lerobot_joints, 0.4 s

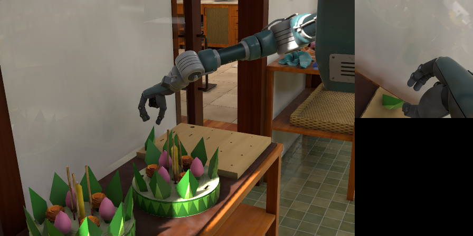R joints 61 42 -80 89 -153 53 -115, 659 -149 136, 16 -1 -99, 99 0 16, 28, tips 15 25 125, 24 68 125, 7 69 126, -10 40 66, -21 39 60. Torso joints 821. Base. Camera -67 937 601, 47 -81 -34, -87 -49 -4
{"j1.pos": 61.5, "j2.pos": 42.0, "j3.pos": -80.5, "j4.pos": 89.2, "j5.pos": -152.9, "j6.pos": 53.2, "j7.pos": -115.3, "grip.pos": 30, "thumb_x.pos": 14.7, "thumb_y.pos": 25.2, "thumb_z.pos": 124.8, "index_x.pos": 23.7, "index_y.pos": 68.5, "index_z.pos": 125.3, "middle_x.pos": 6.8, "middle_y.pos": 68.6, "middle_z.pos": 125.9, "ring_x.pos": -9.5, "ring_y.pos": 40.0, "ring_z.pos": 65.6, "little_x.pos": -20.9, "little_y.pos": 39.0, "little_z.pos": 59.8, "t1.pos": 820.6, "forward.pos": 0.0, "left.pos": 0.0, "turn_left.pos": 0.0}

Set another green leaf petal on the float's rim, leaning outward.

{"j1.pos": 60.8, "j2.pos": 41.5, "j3.pos": -80.6, "j4.pos": 88.3, "j5.pos": -154.0, "j6.pos": 52.7, "j7.pos": -114.6, "grip.pos": 29, "thumb_x.pos": 14.9, "thumb_y.pos": 26.0, "thumb_z.pos": 124.7, "index_x.pos": 23.7, "index_y.pos": 68.5, "index_z.pos": 125.3, "middle_x.pos": 6.3, "middle_y.pos": 67.6, "middle_z.pos": 125.4, "ring_x.pos": -9.5, "ring_y.pos": 40.0, "ring_z.pos": 65.5, "little_x.pos": -20.7, "little_y.pos": 39.1, "little_z.pos": 60.0, "t1.pos": 820.5, "forward.pos": 0.0, "left.pos": 0.0, "turn_left.pos": 0.0}
